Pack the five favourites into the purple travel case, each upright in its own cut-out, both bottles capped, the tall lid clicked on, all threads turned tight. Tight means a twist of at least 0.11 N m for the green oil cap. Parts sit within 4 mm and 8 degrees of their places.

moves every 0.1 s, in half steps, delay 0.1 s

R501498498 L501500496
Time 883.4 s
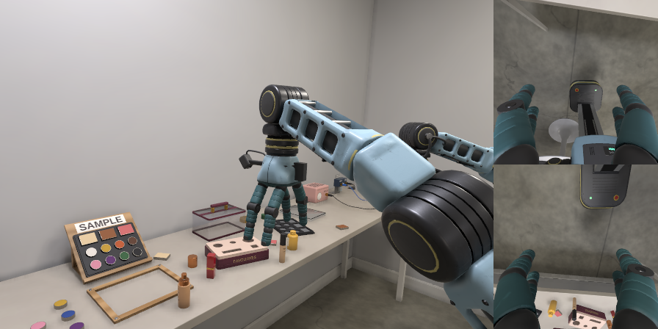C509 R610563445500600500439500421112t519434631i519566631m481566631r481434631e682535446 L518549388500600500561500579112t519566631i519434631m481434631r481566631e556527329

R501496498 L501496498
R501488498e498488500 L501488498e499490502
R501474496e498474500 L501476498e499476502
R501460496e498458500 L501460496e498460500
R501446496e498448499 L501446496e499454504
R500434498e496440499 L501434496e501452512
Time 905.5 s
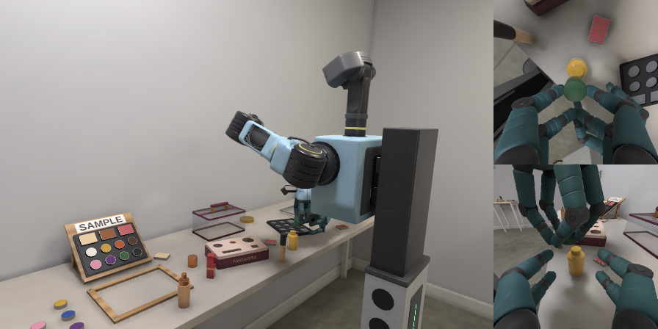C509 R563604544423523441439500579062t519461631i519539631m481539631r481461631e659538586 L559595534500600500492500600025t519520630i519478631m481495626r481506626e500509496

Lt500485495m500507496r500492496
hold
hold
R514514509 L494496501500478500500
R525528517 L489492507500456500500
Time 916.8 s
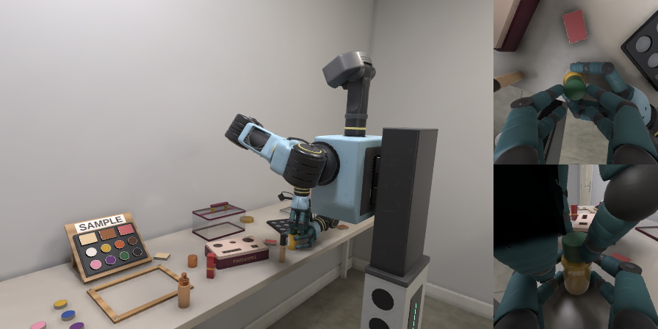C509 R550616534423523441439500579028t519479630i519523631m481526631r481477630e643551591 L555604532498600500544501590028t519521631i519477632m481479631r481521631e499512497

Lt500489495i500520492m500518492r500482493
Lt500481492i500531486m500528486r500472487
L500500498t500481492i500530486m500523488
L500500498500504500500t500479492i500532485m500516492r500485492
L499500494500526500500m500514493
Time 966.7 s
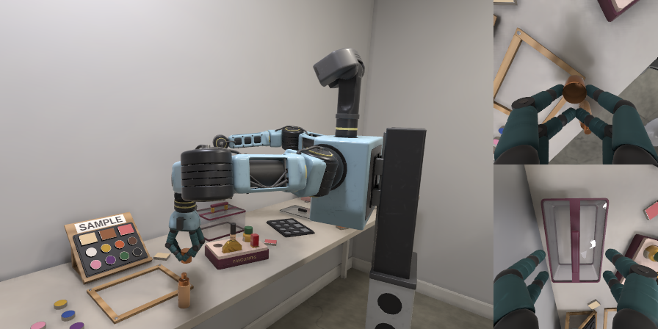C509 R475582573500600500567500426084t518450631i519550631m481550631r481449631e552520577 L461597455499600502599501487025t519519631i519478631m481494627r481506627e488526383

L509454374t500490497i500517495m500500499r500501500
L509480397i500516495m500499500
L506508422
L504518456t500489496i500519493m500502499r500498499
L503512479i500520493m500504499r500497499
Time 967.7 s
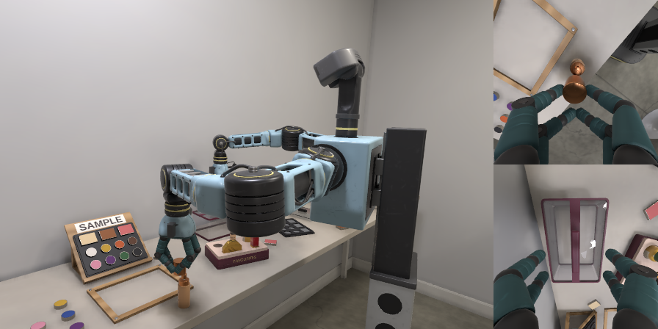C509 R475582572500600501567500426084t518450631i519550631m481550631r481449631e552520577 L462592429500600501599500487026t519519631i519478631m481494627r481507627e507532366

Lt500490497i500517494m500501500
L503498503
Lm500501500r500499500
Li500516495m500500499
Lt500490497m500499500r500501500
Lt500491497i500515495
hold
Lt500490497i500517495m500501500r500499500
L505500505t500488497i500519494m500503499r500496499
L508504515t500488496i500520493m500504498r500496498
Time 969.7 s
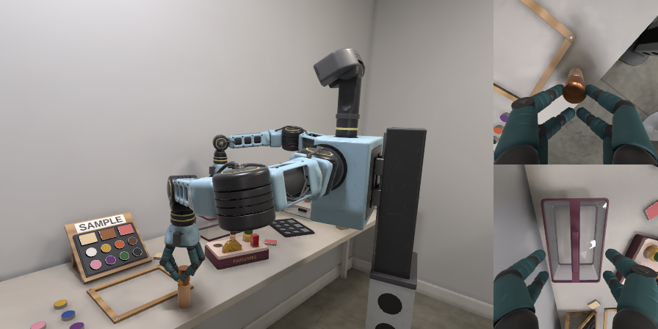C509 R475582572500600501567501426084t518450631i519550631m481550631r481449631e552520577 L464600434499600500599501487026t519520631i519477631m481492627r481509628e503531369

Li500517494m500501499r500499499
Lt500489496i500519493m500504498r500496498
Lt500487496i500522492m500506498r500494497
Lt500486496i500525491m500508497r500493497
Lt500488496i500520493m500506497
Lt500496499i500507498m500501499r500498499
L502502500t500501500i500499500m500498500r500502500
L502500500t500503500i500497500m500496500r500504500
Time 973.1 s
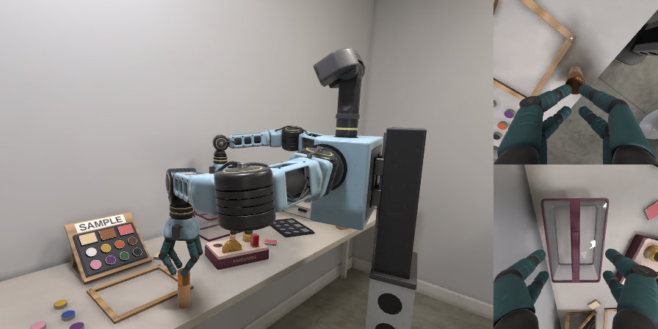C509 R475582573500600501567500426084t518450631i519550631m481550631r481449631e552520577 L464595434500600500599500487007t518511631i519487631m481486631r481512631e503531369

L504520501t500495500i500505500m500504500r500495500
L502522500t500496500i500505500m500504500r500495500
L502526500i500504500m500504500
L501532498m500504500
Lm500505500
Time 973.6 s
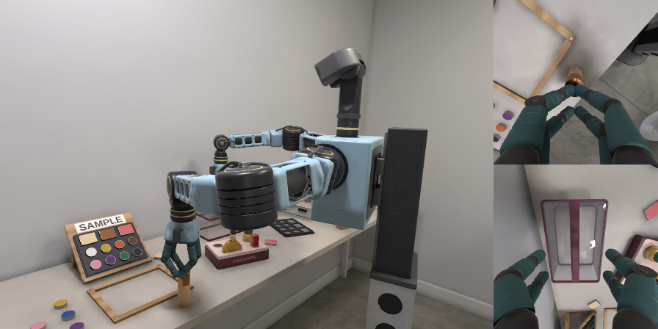C509 R476582573500600500567501426084t518450631i519550631m481550631r481449631e552520577 L464597434499600501599501487000t518505631i519492631m481491631r481506632e503531369

Lt500489494i500517491m500517491r500482490
L500532498498500499500t500479487i500532478m500531478r500467476
L496502499500500500500t500471479i500541465m500540464r500458462
R498500499 Lt500473481i500540467m500539466r500459463
hold
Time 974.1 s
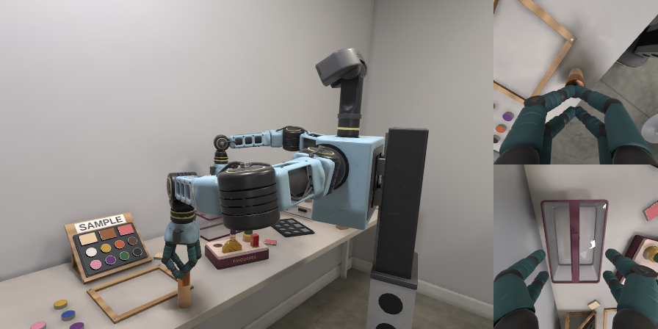C509 R476582573500600500567501426084t518450631i519550631m481550631r481449631e552521577 L464597434499600502599501487000t518503629i519494629m481495630r481504631e504531368

hold
hold
L506500499t500475483i500538470m500536469r500461466
L507500496t500489493i500523485m500522484r500477483
L505494497t500513501i500493499m500493498r500508498
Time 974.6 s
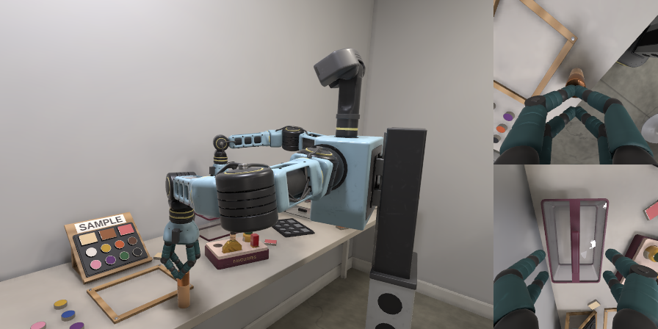C509 R475582573500600501567501426084t518450631i519550631m481550631r481449631e552520577 L463597434499600502599501487000t518503629i519494629m481495630r481504631e504531368

L504486499t500527502i500476502m500475501r500526500
L504484499t500525502i500474502m500475502r500527501
L504484501
hold
L502492501
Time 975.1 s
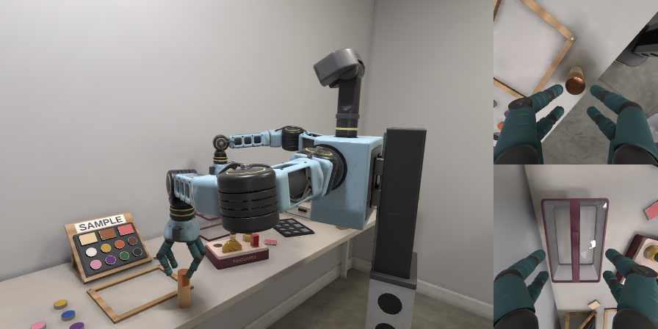C509 R475582573500600501567500426084t518450631i519550631m481550631r481449631e552520577 L464595434499600502599501487041t518529631i519472631m481472631r481528631e505531368

hold
L502500501
L502504500
L502508500
L502516500
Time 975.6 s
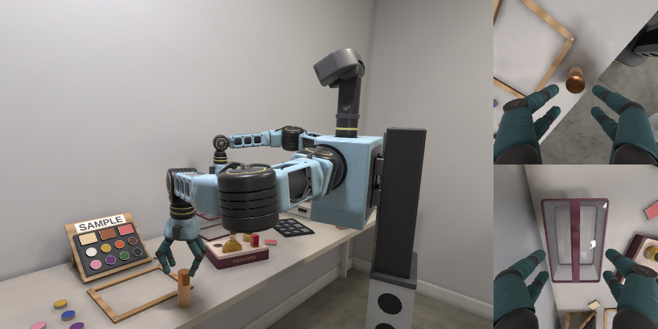C509 R475582573500600501567500426084t518450631i519550631m481550631r481449631e552520577 L464595434499600502599501487046t518531631i519468631m481469631r481532631e505531368

L504524501
L504530501
L502532500
L502522500
hold
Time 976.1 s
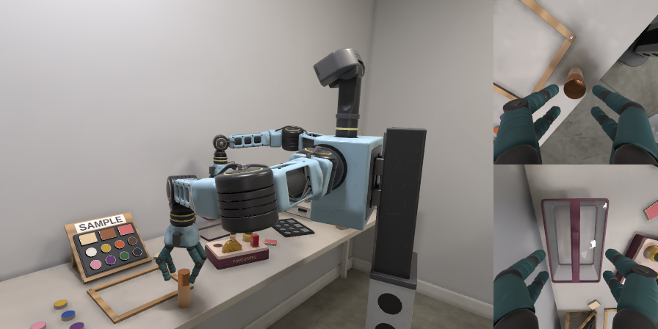C509 R475582573500600501567500426084t518450631i519550631m481550631r481449631e552520577 L464600434499600501599501487046t518531631i519468631m481469631r481532631e504532368

hold
hold
hold
L502502501t500488500i500511500m500512500r500488500
L501504504
Lt500489500i500512500m500512500r500488500
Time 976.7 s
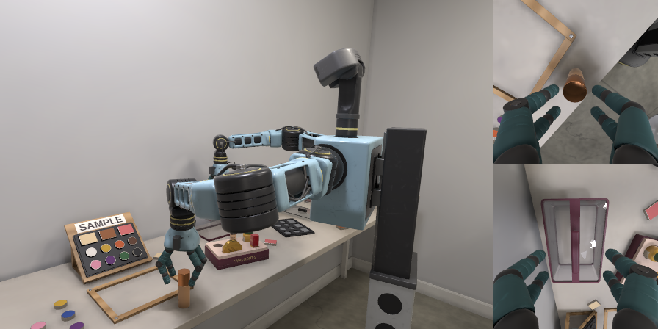C509 R475582573500600501567500426084t518450631i519550631m481550631r481449631e552520577 L464601434499600502599501487042t518528631i519470631m481471631r481530631e504532368

Lt500496499i500506499m500507498r500494499
Lt500488495i500519493m500518492r500483493
Lt500479490i500533484m500529484r500471485
Lt500475488i500537480m500530482r500470482
Lt500474488i500539478m500521487r500478487
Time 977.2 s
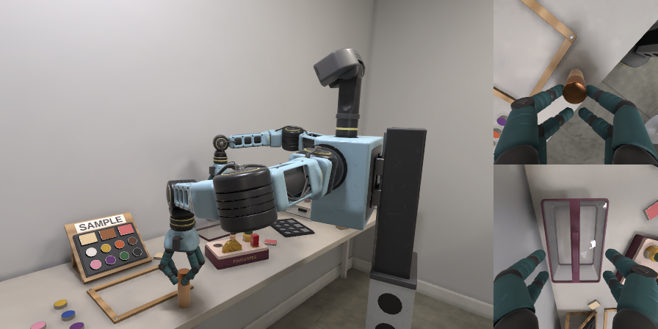C509 R475582573500600501567500426084t518450631i519550631m481550631r481449631e552520577 L464602434499600502599501487025t518519630i519478631m481494625r481507626e503532369

Lm500520488r500480488
L502494501
L502472501
L502446501
L504422501t501476489i500538479m500519488
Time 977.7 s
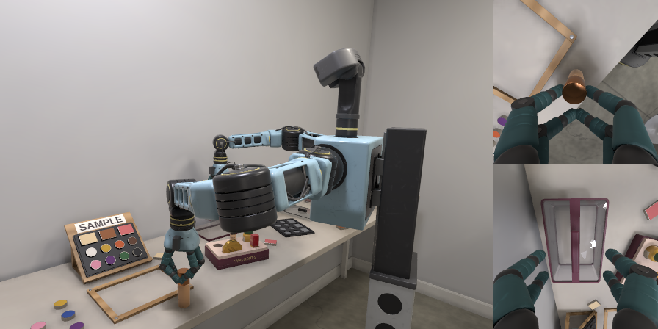C509 R475582573500600501567500426084t518450631i519550631m481550631r481449631e552520577 L464601434499600502599501487024t518519630i519478631m481496625r481506626e503532369

L505410503
L505404513500504500500t500476490i500538480m500518489r500481489
L507404529500508498500
L512416559500516498500
L516434587500522500500t500477490i500537481r500482489
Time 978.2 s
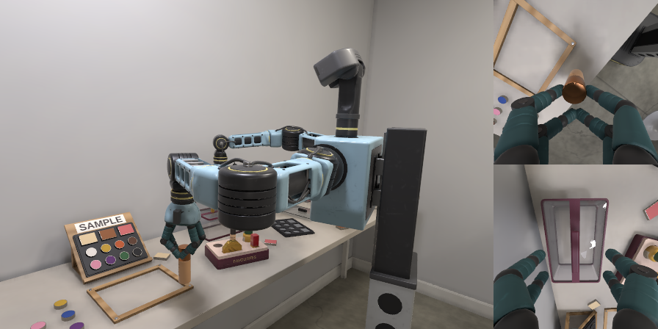C509 R475582572500600501567501426084t518450631i519550631m481550631r481449631e552520577 L464584436499600502599501485025t518519630i519478631m481495625r481506626e503530369

L520458610500528500500t501478491i500536482m500517490r500483490e423460574
L523478624500532500500i500535483m500516491r500484491
L525490630500534500500t500479491i500534483m500515491
L525498634500536500500r500485491
L528500635502536500500t500480492i500533484m500514492
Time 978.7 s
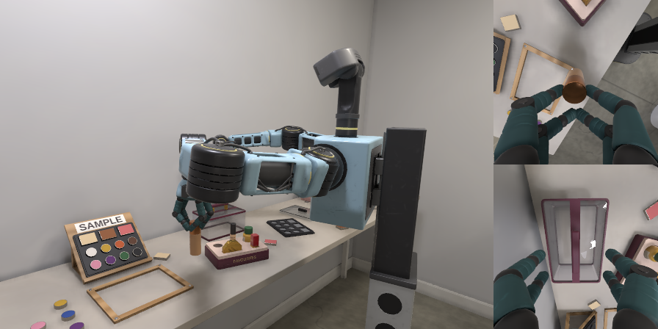C509 R475582573500600501567500426084t518450631i519550631m481550631r481449631e552520577 L467575457499600501594501466025t519519630i519478631m481495626r481506626e489523383

L528500635502536500500r500485492
L528500635502536500500
L526500638502536501500r500486492e461484632
L526502636502536500500e473486636
L525506634502536501500e483490629
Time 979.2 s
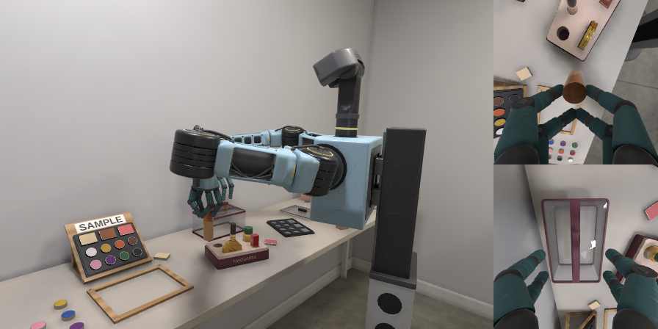C509 R475582573500600501567501426084t518450631i519550631m481550631r481449631e552520577 L472575485500600500583500444025t519519630i519478631m481495626r481506626e477518408

L522526618504532501500
L518548594504526501500
L512566559
L507570529502508500500t500481493i501532485m500513493
L502552508
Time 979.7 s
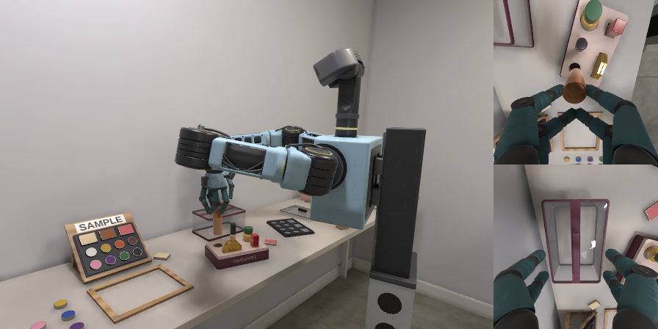C509 R475582573500600500567500426084t518450631i519550631m481550631r481449631e552520577 L476583508500600501569500428025t519519630i519478631m481495626r481506626e474521431

hold
L500510498
Li501531486r500487493
hold
Lt499482493i501530486m500512493r500488493
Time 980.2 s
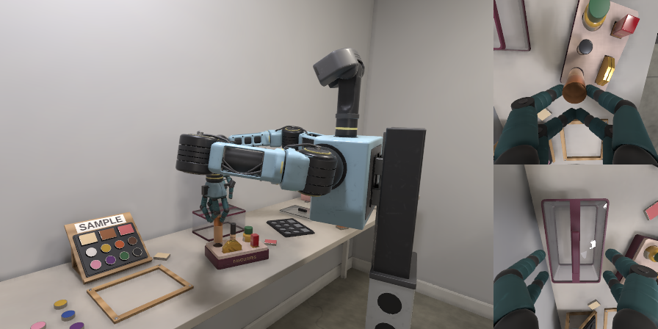C509 R475582573500600500567500426084t518450631i519550631m481550631r481449631e552520577 L476588508501600501568501427025t519519630i519478631m481495626r481506626e474523432

Li501530486m500511494
Li501530487r500488494
L501498496i501530486
hold
hold
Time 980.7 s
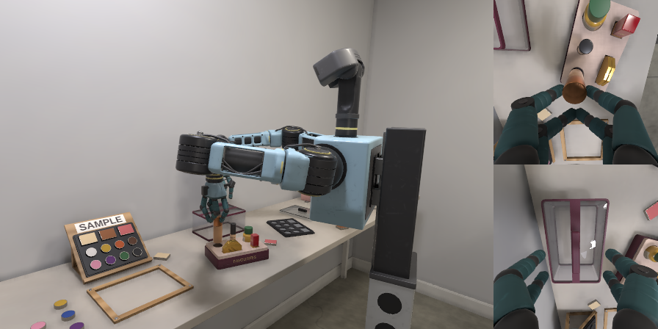C509 R475582573500600500567500426084t518450631i519550631m481550631r481449631e552520577 L476588508501600502568501427025t518519630i519478631m481495626r481506626e474523431

hold
hold
L505504497502500501500
L507508494503500503500
L506520492
L505530495
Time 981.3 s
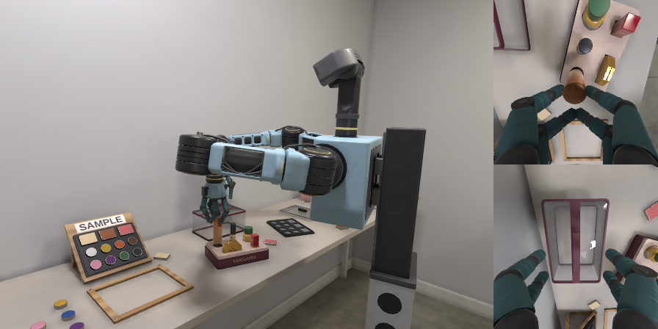C509 R475582573500600500567500426084t518450631i519550631m481550631r481449631e552520577 L476589508500600502568502427025t518519630i519478631m481495626r481506626e474523431

L503536497500500502500
L502538500
L502540500
L502538500
L501526498
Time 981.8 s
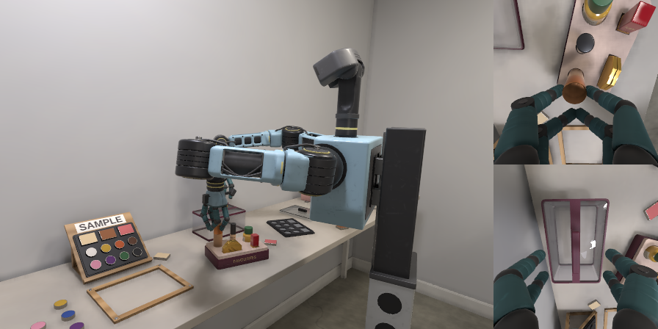C509 R475582573500600500567500426084t518450631i519550631m481550631r481449631e552520577 L477596507499600503568503427025t518519630i519478631m481495626r481506626e474526431

hold
L502504500
hold
hold
hold
R501484498t500513501i500489500m500489500r500512500 Lt500491497i500516495m500506497r500494497
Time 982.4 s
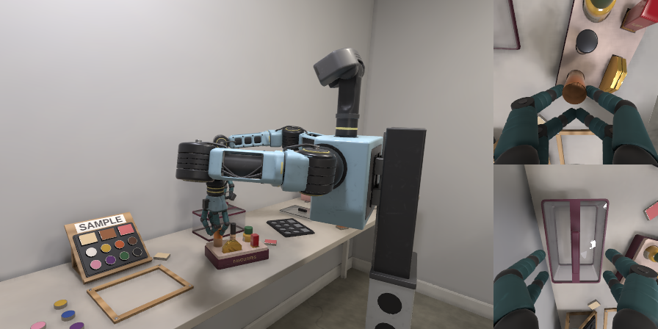C509 R476582573500600500567500426084t518450631i519550631m481550631r481449631e552520577 L477599508499600503568503427025t518519630i519478631m481495626r481506626e474527431

R501474498 L501500498t501500500i500499500m500499500r500499500
R501486498t500512500i500489500m500489500r500511500 L501498498t500502500i500498500m500498500r500502500
R502510500t500511500i500489500m500489500r500511500 L501496498t500504500i500496500m500496500r500504500
R502518500t500512500i500489500m500489500r500512500 Lt500511500i500491500m500485502r500516502
Rt500510500i500488500m500488500r500512500 L501490498t500513500i500487500m500479504r500521503
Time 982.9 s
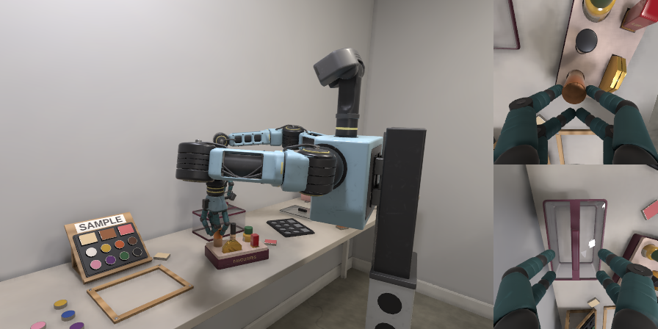C509 R475581573500600500567500426053t518467631i519536632m481536632r481464631e552520577 L477599507499600503568503427032t518523631i519474631m481491626r481509627e474527431

Ri500495500m500495500r500505500 L501468494t500508500i500492500m500480504r500519503
Ri500494500m500494500r500505500 L500444482i500498500m500486502r500513502
Rt500504499i500494499m500494499r500505499 L491434453m500492501
Rt500509498i500487497m500487497r500513497 L483438420r500504501
Rt501500500i500499500m500498500r500501500 L476452391e510478393
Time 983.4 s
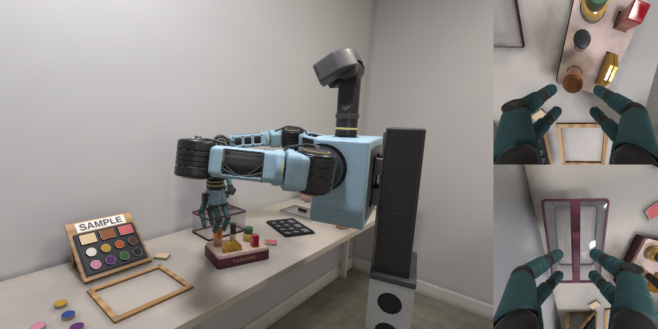C509 R475582573500600500567500426032t518476631i519525631m481525631r481475631e552520577 L476591503498600503568503427050t518533631i519466631m481469630r481531631e474523424

Rt500497500 L472466373e519486378
Rt500495501 L470476365r500501500e529494370
Rm500503500 L470480363
Ri500501500r500499500 L470482363
Rm500501500 L470484365m500499500
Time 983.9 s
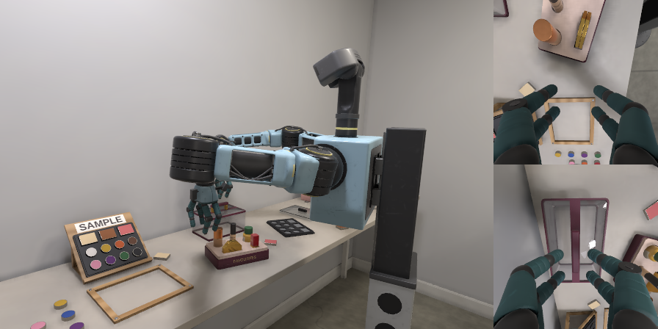C509 R475582573500600500567500426033t518475631i519525631m481524631r481475631e552520577 L470585480498600504568504427050t518533631i519466631m481468631r481533631e478522402

L473486379
L478488398
L486492433
hold
hold
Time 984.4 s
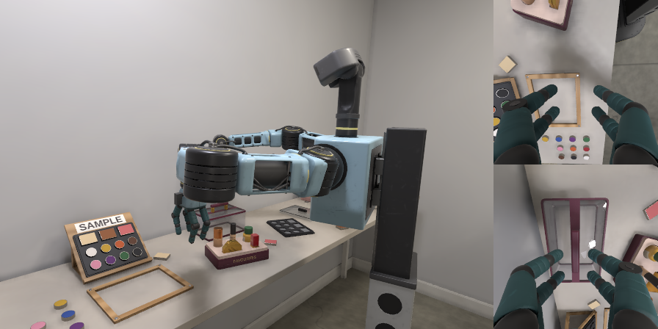C509 R475582572500600501567500426034t518475631i519525631m481525631r481475631e552520577 L464582458499600504568504427050t518533631i519466631m481467631r481533631e489525383

hold
hold
hold
hold
hold
L504498501
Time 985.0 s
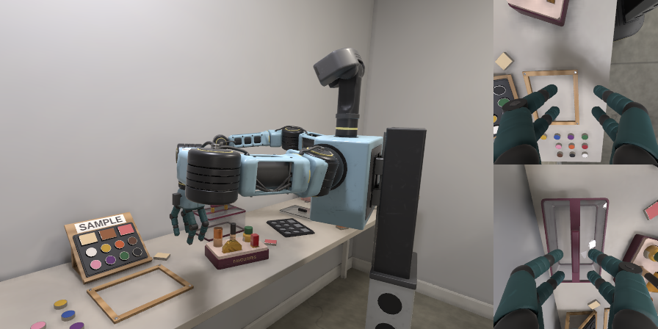C509 R475582573500600501567500426034t518475631i519525631m481525631r481475631e552520577 L464582456499600503568503427050t518533631i519466631m481467631r481533631e489525382

hold
hold
R504498499
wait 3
R504520501498500500500
R507540503
R507556503
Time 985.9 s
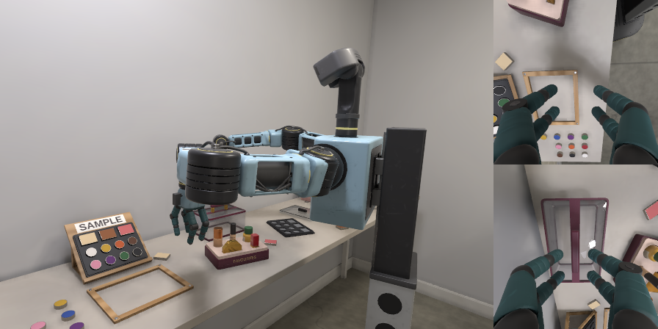C509 R475582572500600500567500426034t518475631i519525631m481525631r481475631e552521577 L464582456499600503568503427050t518533631i519466631m481467631r481533631e489525382

R505556503
R504538501
R504520499
R504506499500500500500
hold
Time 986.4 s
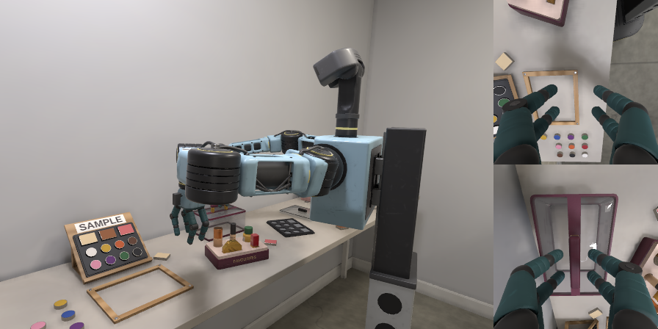C509 R476592573500600500567500426034t518475631i519525631m481525631r481475631e552525578 L464582456499600503568503427050t518533631i519466631m481467631r481533631e489525382

hold
hold
R500500502t500505500i500495500m500495500r500505500
R500502502
Rt500505500i500495500m500495500r500505500
Rt500505500i500495500m500495500r500505500
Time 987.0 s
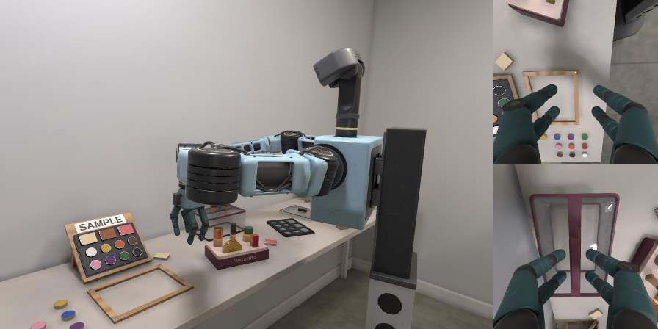C509 R476592573500600500567500426026t518479631i519521631m481521631r481479631e552525577 L464582456499600503568503427050t518533631i519466631m481467631r481533631e489525382

Rt500505500i500495500m500495500r500505500
Rt500505500i500495500m500495500r500505500
Rt500505500i500495500m500495500r500505500
Rt500505500i500495500m500495500r500505500
Rt500500499i500499500m500497500r500505500
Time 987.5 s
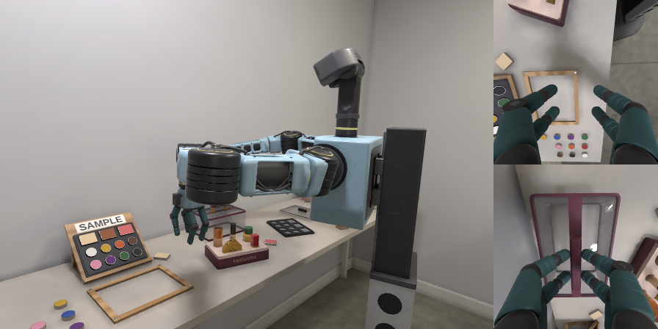C509 R476592573500600500567500426013t518486632i519515632m481515632r481485631e552525577 L464582456499600503568503427050t518533631i519466631m481467631r481533631e489525382

Rt500506498i500491497m500491497r500508497
Rt500516492i500476488m500477488r500522488
R502496501t500524487i500465478m500465478r500534478
R504472501t500525486i500463475m500464475r500535476
R504442499m500464476
R504416499r500534477
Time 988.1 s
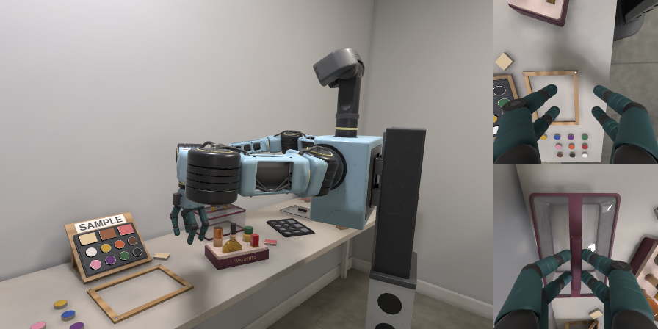C509 R476591573500600500567500426009t518488630i519513631m481513631r481488630e552525577 L464582456499600503568503427050t518533631i519466631m481467631r481533631e489525382

R504400499t500523487
R503394497
R506394490500502500500
R513398470500504500500
R522406445500506500500
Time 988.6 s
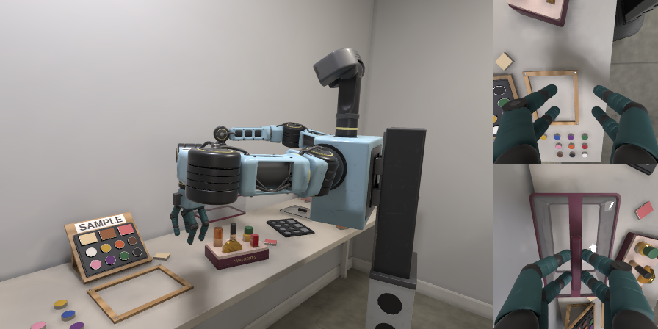C509 R476571572500600500567500425009t518488630i519513631m481513631r481488630e553517577 L464582456499600503568503427050t518533631i519466631m481467631r481533631e489525382

R534428416500510500500
R542452389500512500500
R548476372500514498500e507472494
R550490363500516498500e501472487
R551494360500516498500
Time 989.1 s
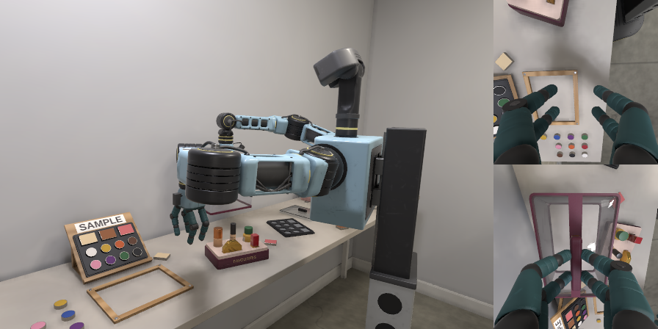C509 R483559550500600500560501420009t518488630i519513631m481513631r481488630e556508576 L464582456499600503568503427050t518533631i519466631m481467631r481533631e489525382

R553498360498516499500
R553498360498516499500
R552502362498516500500
R547520376498516500500
R539544396498514499500
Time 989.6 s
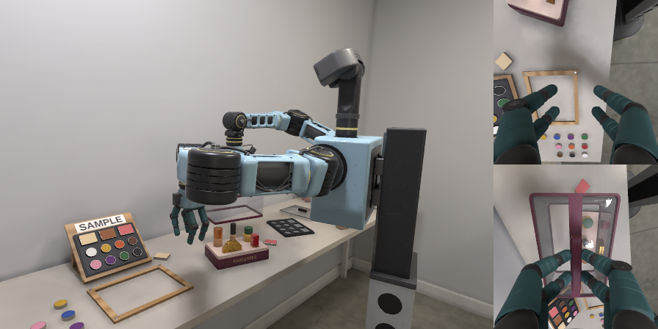C509 R493559522499600501550501413009t518488630i519513631m481513631r481488630e552503571 L464582456499600503568503427050t518533631i519466631m481467631r481533631e489525382

R529566430
R519580459
R510584483498502500500
R506578492
R505554497
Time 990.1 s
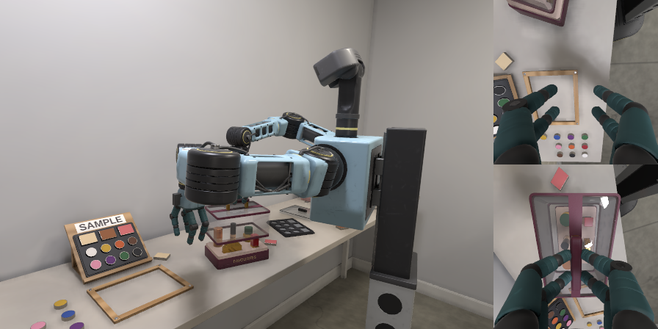C509 R496573513500600500546500411009t518488630i519513631m481513631r481488630e549507568 L464582456499600503568503427050t518533631i519466631m481467631r481533631e489525382

R504528499
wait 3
Rt500522488i500463475m500464475
hold
R504500501
R504502501498498499500
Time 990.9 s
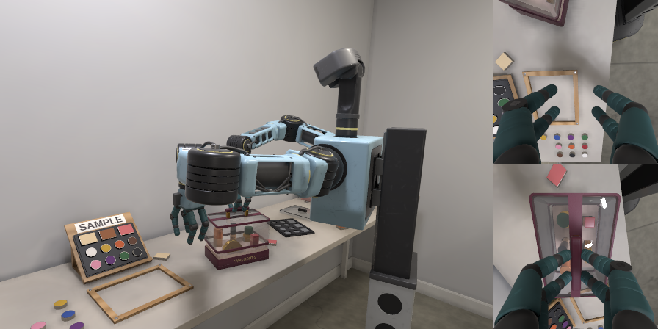C509 R496579513500600500546500411009t518488630i519513631m481513631r481488630e547510568 L464582456499600503568503427050t518533631i519466631m481467631r481533631e489525382

R505508503495498497500
R503516503
R502524501
R502528501
R504524499
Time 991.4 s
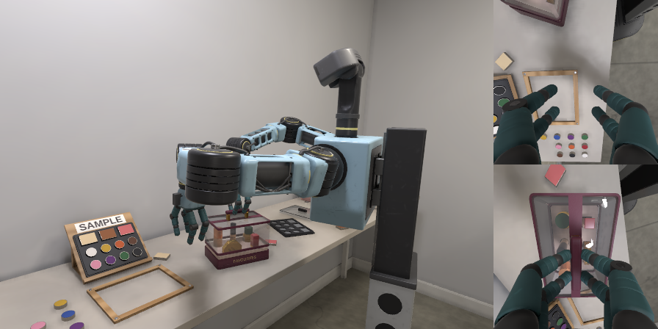C509 R496581513501600498547497412009t518488630i519513631m481513631r481488630e547511569 L464582456499600503568503427050t518533631i519466631m481467631r481533631e489525382

R504516501
hold
hold
hold
R502512501
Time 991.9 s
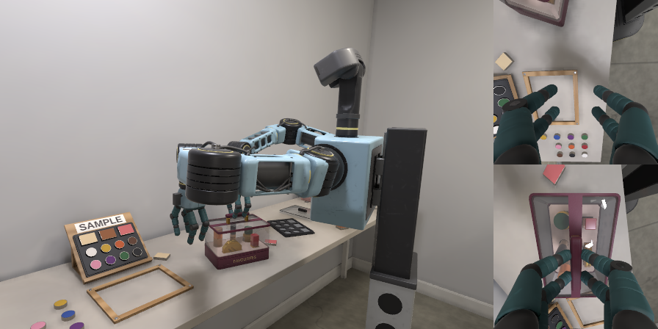C509 R497584513501600498547497412009t519488630i519513631m481513631r481488630e547513569 L464582456499600503568503427050t518533631i519466631m481467631r481533631e489525382

R502520501
R502528501
R502534501t500524487i500464476m500465476
hold
hold
hold
